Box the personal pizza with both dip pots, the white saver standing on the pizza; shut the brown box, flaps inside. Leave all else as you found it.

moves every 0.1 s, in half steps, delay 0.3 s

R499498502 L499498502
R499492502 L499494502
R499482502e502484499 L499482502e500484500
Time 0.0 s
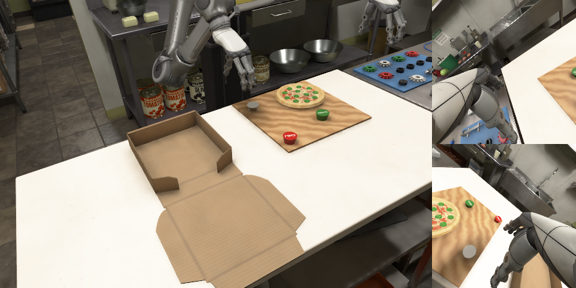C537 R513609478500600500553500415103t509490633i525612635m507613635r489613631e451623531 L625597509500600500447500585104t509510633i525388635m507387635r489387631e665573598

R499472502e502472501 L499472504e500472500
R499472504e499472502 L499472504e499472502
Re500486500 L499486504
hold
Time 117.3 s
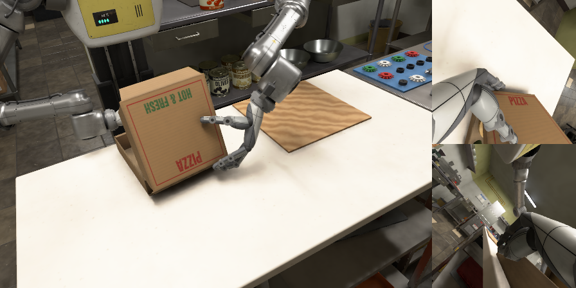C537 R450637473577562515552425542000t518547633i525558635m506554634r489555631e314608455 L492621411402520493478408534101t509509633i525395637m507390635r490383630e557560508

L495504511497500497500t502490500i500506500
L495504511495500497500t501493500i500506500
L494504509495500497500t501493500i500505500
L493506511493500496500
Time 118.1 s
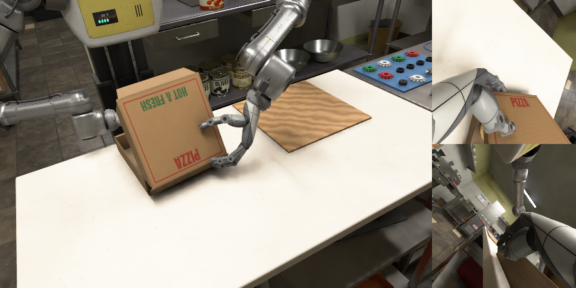C537 R450637473577562515552425542000t518547633i525558635m506554634r489555631e314608455 L491622414403523490475412540078t511495633i525410635m506393636r489384630e559560511

Lt504454492i499519497m500512500r500505501
Lt503461489i499517496m500517499r500508502
Lt500485495i499512497m499517498
Lt494531507i501482503m499513500r500520501
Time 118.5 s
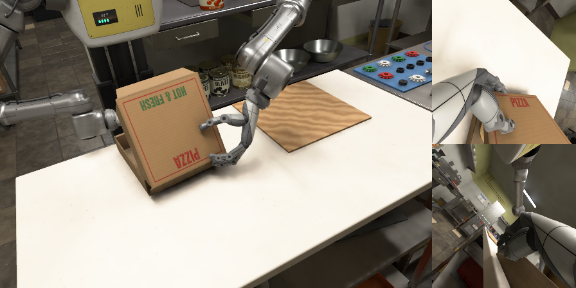C537 R450637473577562515552425542000t518547633i525558635m506554634r489555631e314608455 L490623415403524491474413541034t517464631i524428634m508399635r489388631e559561512

L499498504t493536508i502474504m499507500r500514500
Lt494534506
Lm499500501r499509499
Lm499499501r499510499
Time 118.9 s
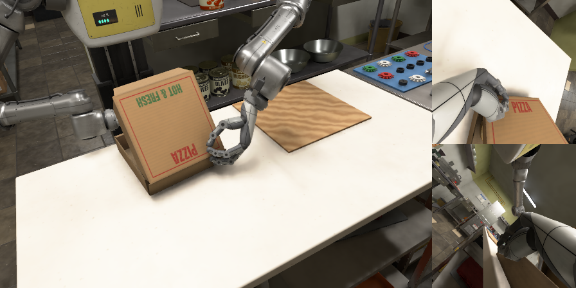C537 R450638473577562515552425542000t518547633i525558635m506554634r489555631e314608455 L490624415404525490473413542028t516464631i524427634m507413635r489400633e559561512

Lm499498501r499511499
Lm500497500r499511499
Lr499510499
Lr499510499
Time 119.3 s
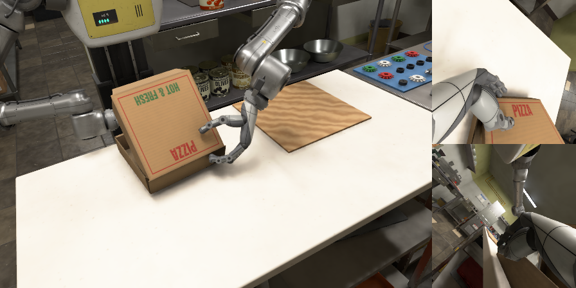C537 R450638473577562515552425542000t518547633i525558635m506554634r489555631e314608455 L490624415404525490473414543060t512488634i525411635m506413636r489406631e559561512

hold
L495498503500500500500m500499500r498508500
L495498505497498497500e502492500
L494498509491498494500
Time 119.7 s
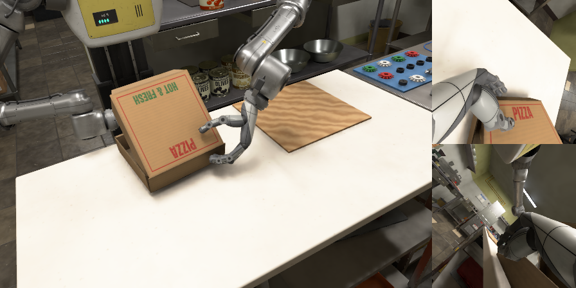C537 R450638473577562515552425542000t518547633i525558635m506554634r489555631e314608455 L490624415404525490473414543061t512488634i525410635m506411636r489410631e559561512

L491498514484498490500
L488498518480498487500r499506500
L488498518478498487500
L486500515476500487500
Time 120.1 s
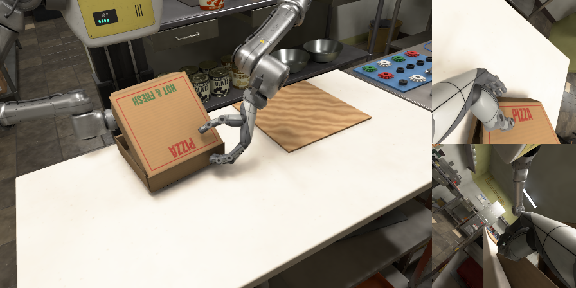C537 R450638473577562515552425542000t518547633i525558635m506554634r489555631e314608455 L490624416405528488470417547062t512488634i525410635m506410636r488411631e560559514

L487500513476500487500r500505500
L487500513476500487500
L489500514476498487500
L489500514476498487500
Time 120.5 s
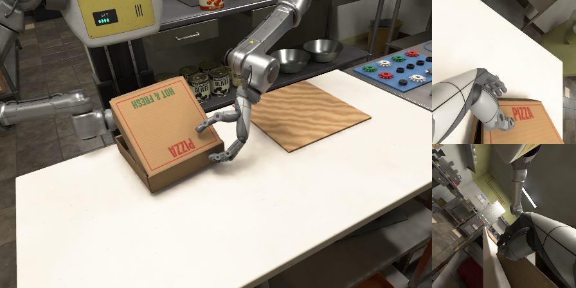C537 R450638473577562515552425542000t518547633i525558635m506554634r489555631e314608455 L488625418409537482460431561062t512488634i525410635m506410636r488411631e561564521

L489500514476500487500
L489500514476500487500
L489502512476500487500r500505499
L489504512476500487500
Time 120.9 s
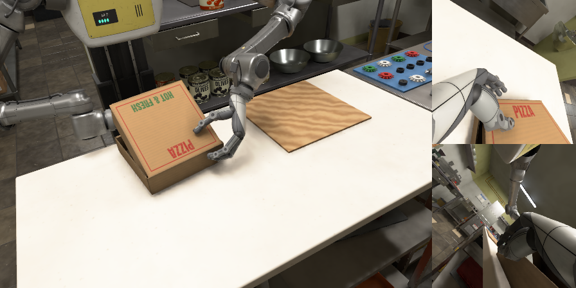C537 R450637473577562515552425542000t518547633i525558635m506554634r489555631e314608455 L487625420413543476454445569061t512488634i525410635m506410636r488411632e559574529

L492502510480500489500
L492500508485500495500r501505499
Le494512509
Lr501504500
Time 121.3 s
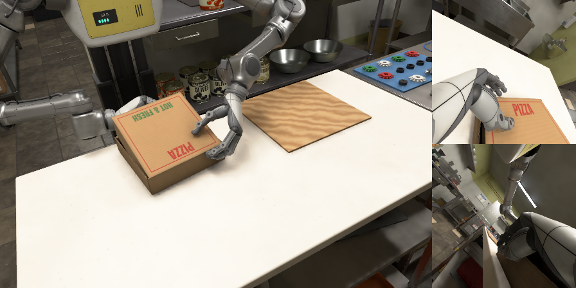C537 R450638473577562515552425542000t518547633i525558635m506554634r489555631e314608455 L486627422418547469449462577060t513487634i525410635m506410636r488410631e555585536

Lt499504501
Lt499505501r501504500
R498498502 L495502503498500498500
R491494504502498502500 Lt499506500
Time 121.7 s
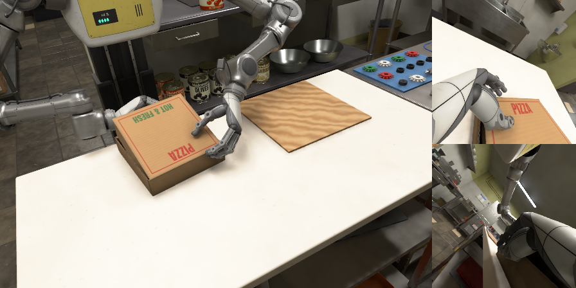C537 R450638473577561515551425542000t518547633i525558635m506554634r489555631e314608455 L486626422418547467449466579059t513485634i525410635m506410636r488410631e555586537

R484488507505498505500 Lr501504500
R477480511509496506500 Lt499506500
R473472512513496507500 Lr501501500
R476462507516498510500
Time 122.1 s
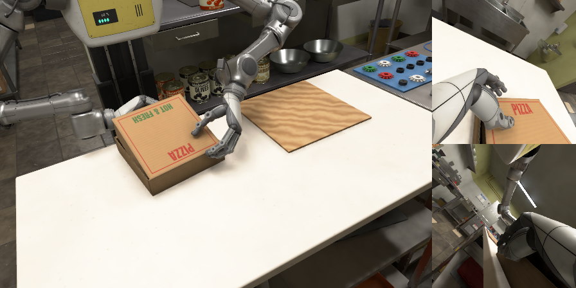C537 R449637474576562516552425541000t518547633i525558635m506554634r489555631e313607454 L485626422418547467449466579060t512487634i525410635m506410636r489412631e555586537

R482454500520498513500 Lr500498500
R486452497520498513500 Lt499504499r499497500
R492458492516500510500 Lr499497500
R501472486511502507500 Lt499504499
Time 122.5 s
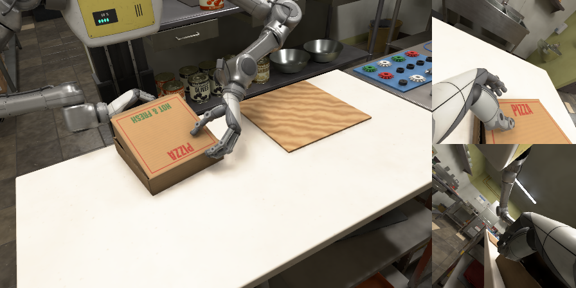C537 R444630475571566524557425534000t518547633i525558635m506554634r489555631e309600449 L485626422418547467448466579062t512489634i525410635m506410636r490413631e555586537

R508488481507502504500
R513504478504500501500
R515512477
R516514473e518502482 L496514507495500495500t498509501
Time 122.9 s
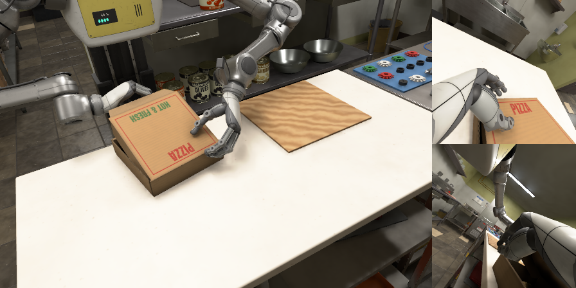C537 R443624473568567530561426528000t518547633i525558635m506554634r489554631e308597445 L485625422418547467448465578058t513485633i525410635m506410636r489410631e555585536

R516508473 L496516509493500492500t498510501
R515506477 L493520511490502492500t498511501
R513504480 L493524511486502489500t498513501
R507504485 L491530514483500484500t498514501
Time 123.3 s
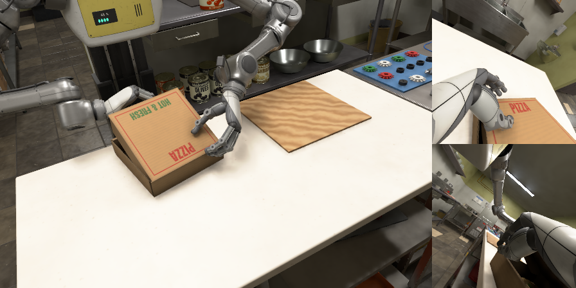C537 R446627470568567530561426528000t518547633i525558635m506554634r489553631e312598442 L485624422418546466448467579056t513483633i525410635m506410636r489410631e555586537

R504506491 L490532516480500481500t498515501
R500506498 L493520511479500485500
R500502498 L493522511484500488500t498512500
R503500497
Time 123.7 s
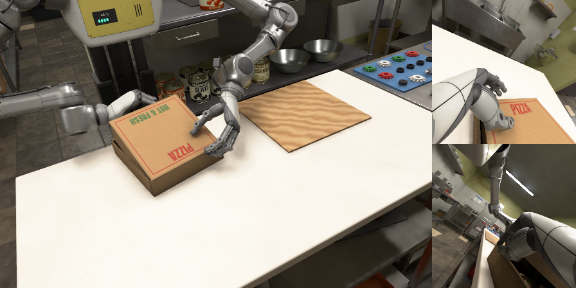C537 R447630467568567531561426527000t518547633i525558635m506554634r489552630e313599443 L485625423422549461446480582060t512486634i525410635m506410636r489410631e551592541

R503498497r500503501 L497524505t498514499
Lt498515499
hold
Lt498515499
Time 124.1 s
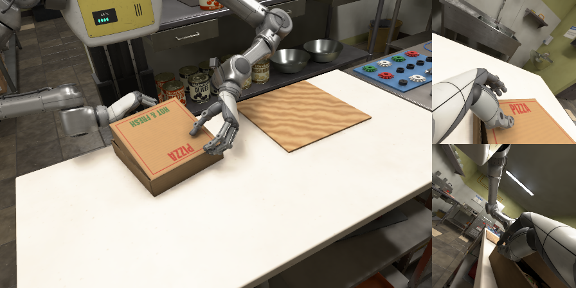C537 R447630467568567531561426527000t518547633i525558635m506554634r489551630e313600444 L484625424423548459446484582059t513486634i525410635m506410636r489410631e549595544

L497522503503500497500t498515499
R503498497498500500500 L500518502508500502500t498516499
R503498497495500497500 L500516498511502505500
R502498498491500494500 L500510500509502504500
R500498500484500490500 L500508502506502501500t498514499
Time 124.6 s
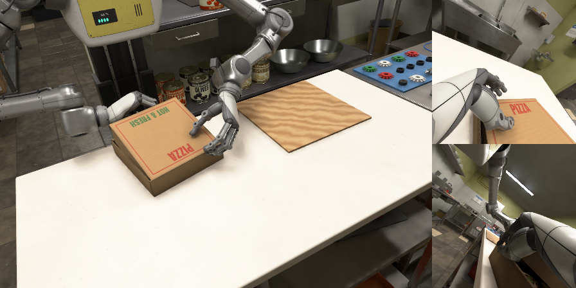C537 R447630467568567530561426527000t518547633i525558635m506554634r489551630e313600444 L484626423422548461446479582061t512487634i525410635m506410636r489410631e550594542

R500498502478500487500 L499504504504500499500
R499498504478500487500 Lt498511499
R499498504484500490500 L497502505500502498500t499508499
R499500504491500494500 Lt499504499
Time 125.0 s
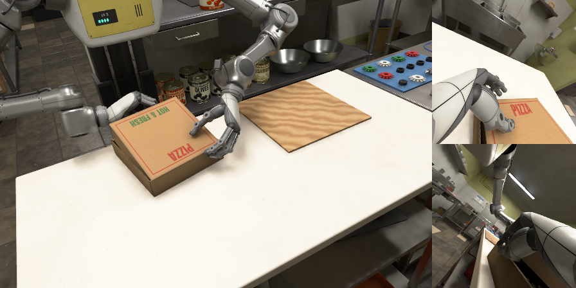C537 R447630467573565523555425536000t518547633i525558635m506554634r489552630e312602447 L485626422420548464447471580067t511494634i525410635m506410636r489410631e553590539

Lt500502499
L499504504t500500499
Lt500498500
Lt501496500
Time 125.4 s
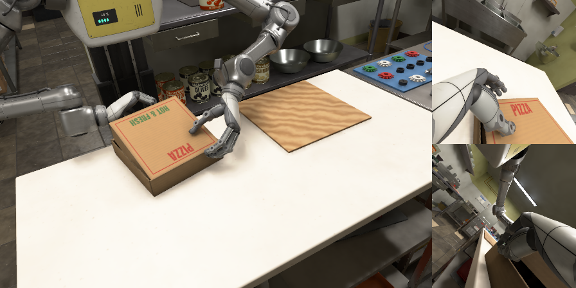C537 R447630467575563519553425540000t518547633i525558635m506554634r489552630e311603450 L485626423420548465448470580069t511495633i525410635m506410636r489410631e553589539

Lt501495500
Lt501495500
Lt501495500
hold
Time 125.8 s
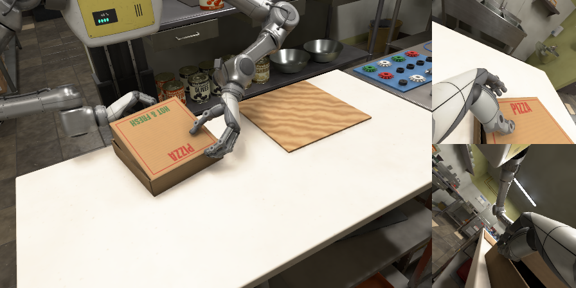C537 R447630467575563519553425540000t518547633i525558635m506554634r489552630e311603450 L485626423419548465448470580064t512491633i525410635m506410636r489410631e553589539

R496498507 Lt501494501
R490496516
R483496523500500498500 Lt501493501
R477494528
R479488528e480488508 Lt501493500
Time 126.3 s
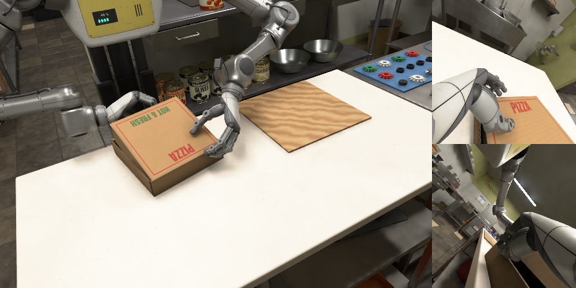C537 R446630469575563519553425540000t518547633i525558635m506554634r489552630e310603450 L485626423419548466448470580064t512490633i525410635m506410636r489410631e554588539

R482482525e484484497
R490478516500498498500e490486492
R494478509e496488491 Lt500499500
R499484504r500501500e500494492
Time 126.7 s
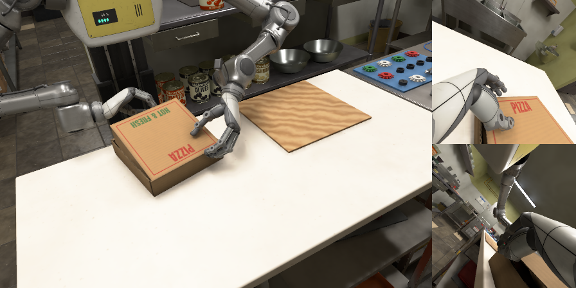C537 R442627474576562519552425540000t518547633i525558635m506554634r489554631e306600453 L485627423420548465448471580058t513484634i525410635m506410636r489410631e553589539

Re501498496 Lt500501500
R500498502 Lt500502500
Lt500503500
Rr500501500
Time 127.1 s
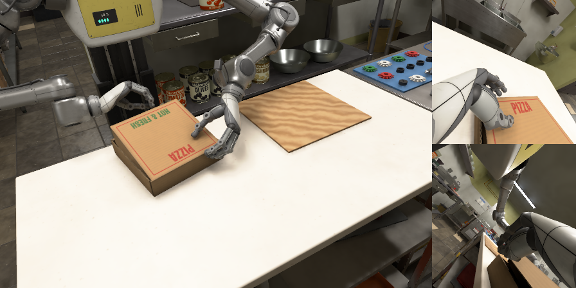C537 R441625475576562520551424540000t518547633i525558635m506554634r489555631e305599451 L485627423420548465448471580057t513484634i525410635m506410636r489410631e553589539

Lt499503500
R500500502 Lt499503501
R500502502 Lt499503501
Rr500501500 Lt499503500
hold
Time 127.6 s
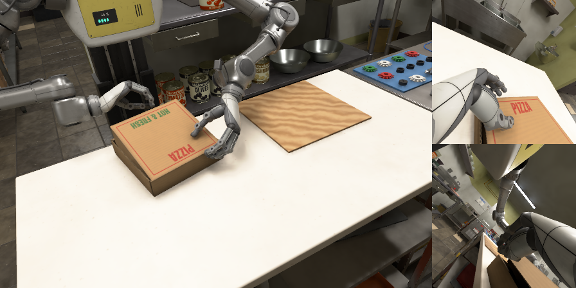C537 R441625475576562520551424540000t518547633i525558635m506554634r489556631e305599451 L485627423420548465448471580059t513486634i525410635m506410636r489410631e553589539

hold
R500506500
R500514498r500501500
R503520495i500498499
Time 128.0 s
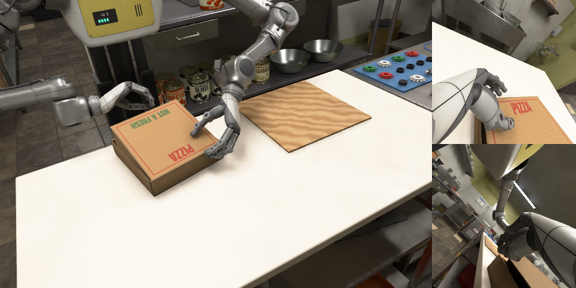C537 R441625475576562520551424540000t518547633i525558635m506554634r489557631e305599451 L485627423420548465448471580062t512488634i525410635m506410636r489410631e553589539

R506520491
R509516486
R514508485i499498500r500501500
R514504483
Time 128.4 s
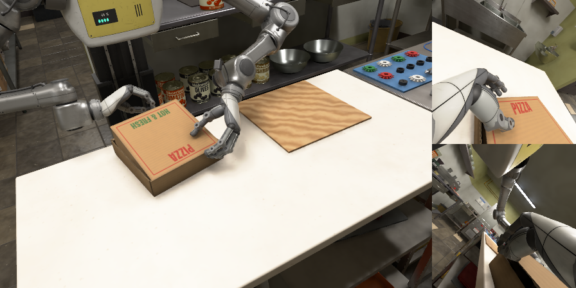C537 R442629473576562520551424540000t518547633i525558635m506554634r489558631e306601454 L485627423420548465448471580062t512489634i525410635m506410636r489410631e553589539

R515502481 Lt500500501
R512502482
R511500486 L497502503498500500500
Ri500497499 L497504503495500497500
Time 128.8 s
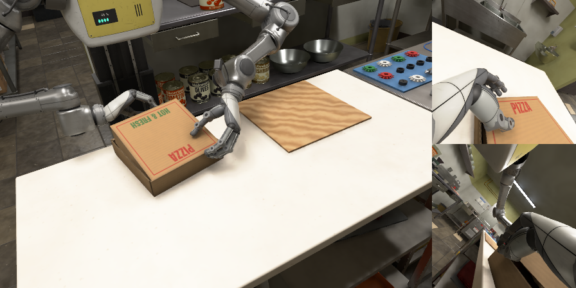C537 R445630469576562520551424540000t518547633i525558636m506554634r489558630e309603453 L485627423420548465448471580062t512488634i525410635m506410636r489410631e553589539

L495504505491500494500t500500499
R498500502 L495506505492498492500
R497500503 L495504505492498492500
R497500503 L495504505491500494500
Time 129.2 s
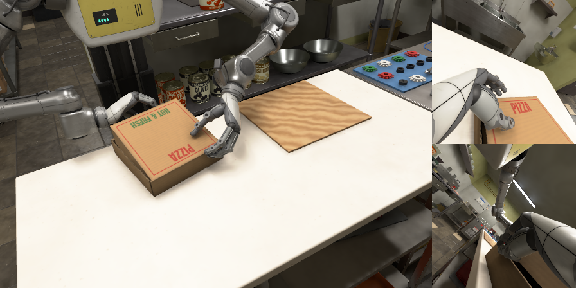C537 R446630468576562520551424540000t518547633i526558636m506554634r489557630e311604452 L485627423421549463447475581061t512488634i525410635m506410636r489410631e552591540

L497504503493500494500
R500500502i499497499 Lt500501500
hold
Rt500502499 L498502502498500500500
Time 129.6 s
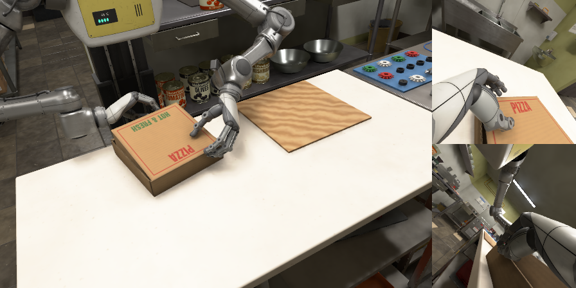C537 R446631468576562520551424540000t518547633i526557636m506554634r489557630e311604452 L484627424423550461446481582061t512487634i525410635m506410636r489410631e550594543

hold
hold
R497498505r500502501 L498502502498500498500t500502501
R492496508 L498502502497500497500
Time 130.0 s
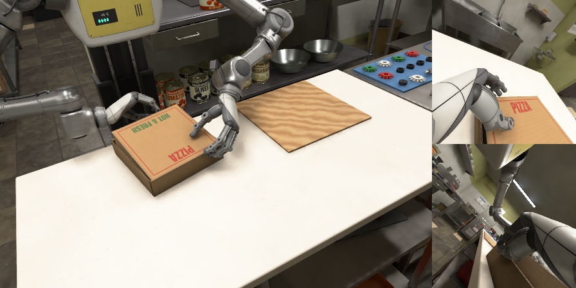C537 R446631468576562520551424540000t518546633i525557636m506554634r489557630e311604452 L484627424423550461446481582061t512487634i525410635m506410636r489410631e550595543

R492490510503500503500 L497504503495500497500e495508503
R492482508507500506500 L497502503495500495500
R495476503512500509500 L497504503495500495500
R499472496516500512500 L497502503493500496500
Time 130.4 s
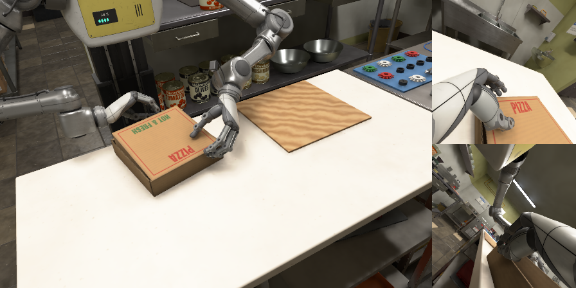C537 R445630469575562521552424539000t518546633i525557636m506554634r489559631e309603452 L484628424423550460446483582061t512487634i525410635m506410636r489410631e549595543

R504470491516500512500e508466446 L497504503493500496500
R505474487514500511500 L497502503495500495500
R513482480510500508500
R523490470507500506500 L497500503497500497500t500502499
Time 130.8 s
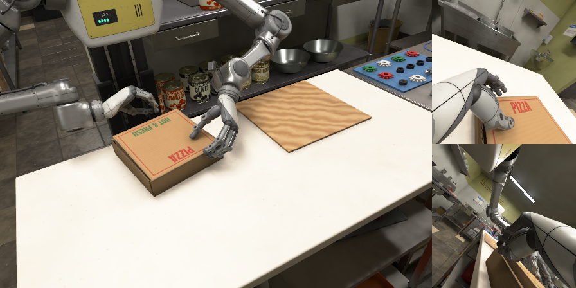C537 R445625468571566527558425532000t518546633i525557636m506554634r489559631e310597443 L484628424425551458446488583061t512487634i525410635m506410636r489410631e548597545

R531498462
R531506460502500500500 Lt500503499
R526512465
R520514476
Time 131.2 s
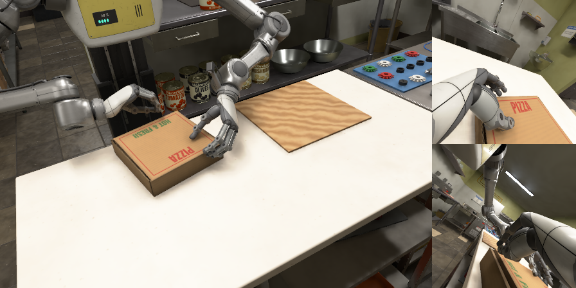C537 R449623462567567531561426528000t518546633i525557636m506554634r489559631e314595437 L484628424426551457446490583061t512487634i525410635m506410636r489410631e547598545

R511516488 L500500502
R503518495 L502496500t500502501
R500514500 L505486495
R500508500t500502500 L509474488t500499501
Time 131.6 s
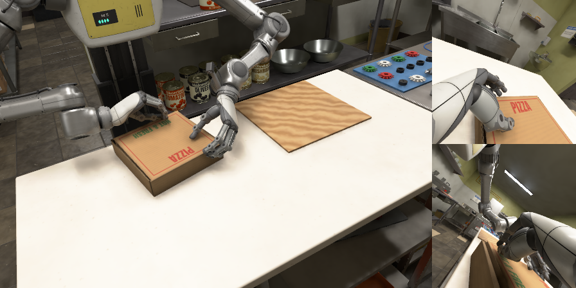C537 R453626457568567531561426527000t518546633i525557636m506554634r489559631e319599437 L484628424426551457445490583062t512488633i525410635m506410636r489410631e547599546

L509472488t500498500
L508478490
R500500502 L505488497
hold
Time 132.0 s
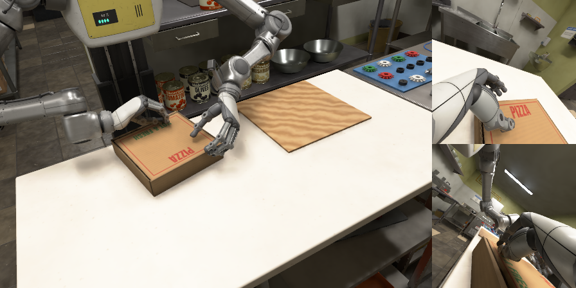C537 R453628456568567531561426527000t518547633i525558636m506554634r489559631e319601438 L486624422426551457445490583062t512489634i525410635m506410636r489410631e549596543

Rm500499500
L498498502
hold
hold
L498498500
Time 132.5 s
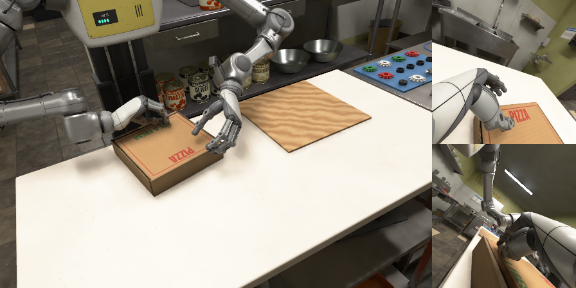C537 R453628456568567531561426527000t518547633i525558636m506554635r489559631e319601438 L486623421426551457445490583061t512488634i525410635m506410636r489410631e550595543

Rt500501499
Ri499498499
L500500502
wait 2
R500490502 L513488507
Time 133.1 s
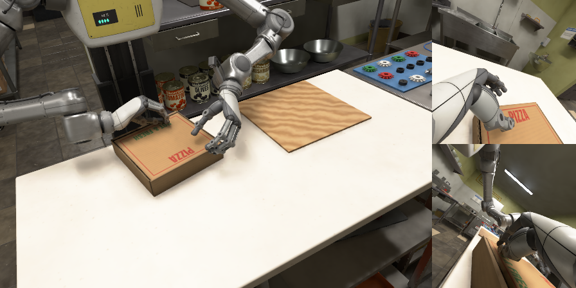C537 R453628456568567531561426527000t518547633i525558636m506554635r489559631e319601438 L486623421426551457445490583061t512488634i525410635m506410636r489410631e550595542

R500480502 L530474513
R500468502e499476477 L549460519
R500462502 L563452522
R500466502i500497499 L557456521
R500476502 L542466515
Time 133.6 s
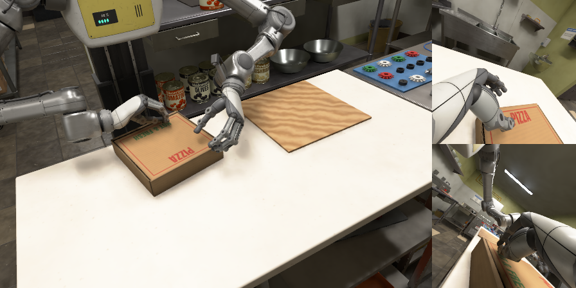C537 R453626456568567531561426527000t518547633i525558636m506554635r489559631e319598436 L490620422426551457445490583061t512488634i525410635m506410636r489410631e554589545

R500486502 L521482509
L505492503
hold
hold
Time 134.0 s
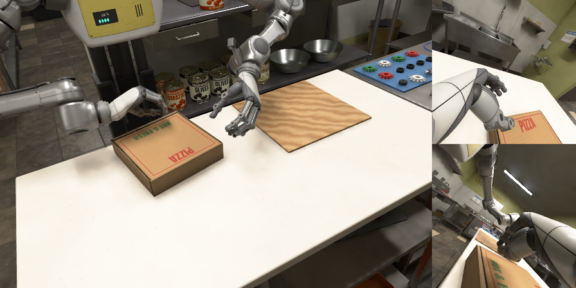C537 R454620456568567531561426528000t518547633i525557635m506554635r489559631e319594433 L501612426426551457445490583062t512488634i525410635m506410636r489410631e559579550

R495496497
R489494487t499495501i500503500m501506501r499505501
R479490475500498500500t497483501i500514501m500512501r500510500
R473488465500496500500t496476501i500518501m500524501r500514500
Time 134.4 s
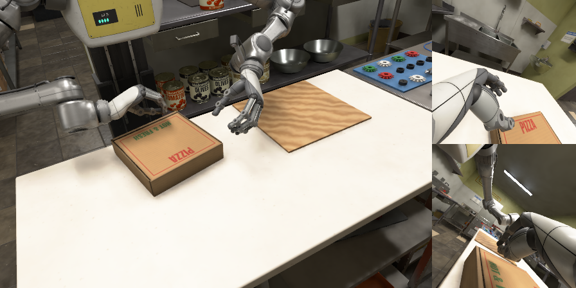C537 R453620456568567531561426528000t518546633i526557635m506554635r489559631e318594433 L501612426426551457445490583062t512488634i525410635m506410636r489410631e559579550

R468484460500496500500t497479500i499519500m500518500r500517500
R465484455500496500500m500514500r500511500
R463484453500494500500r500507500e485490503
R465484455t500499500e488488499
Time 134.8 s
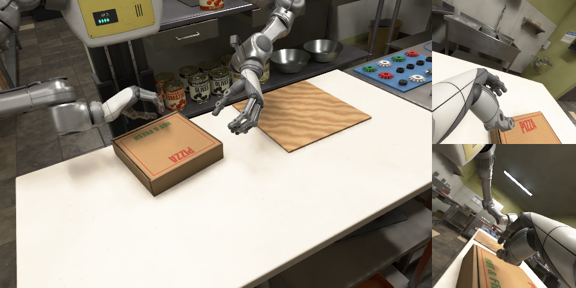C537 R449618450567567532561426529026t515529634i526572636m506571636r489570631e315594435 L501612426426551457445490583062t512488634i525410635m506410636r489410631e559579550

R468484458500496500500e490488498
R470486460500496500500e494490499
R476490470500496500500
R484492482
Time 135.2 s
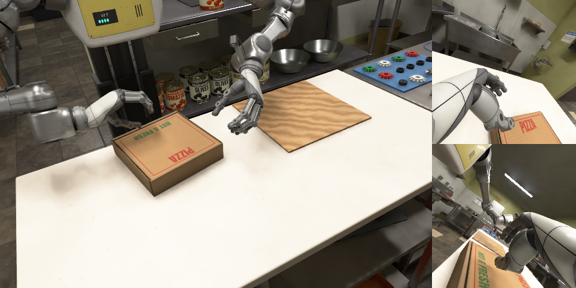C537 R441614439566567534560426531042t514521634i525580636m506580636r489580631e311591436 L501612426426551457445490583062t512488634i525410635m506410636r489410631e559579550

R493496492
hold
hold
hold
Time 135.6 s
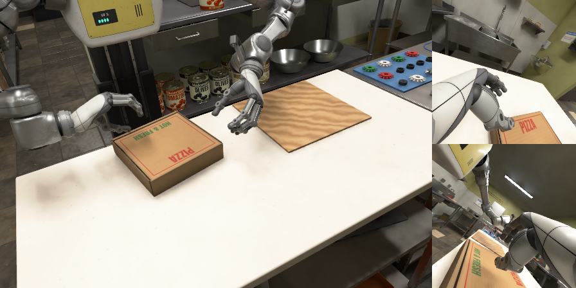C537 R437612435565567535559426532042t514521634i525580636m506580636r489580631e310590436 L501612426426551457445490583062t512488634i525410635m506410636r489410631e559579550

hold
hold
hold
hold
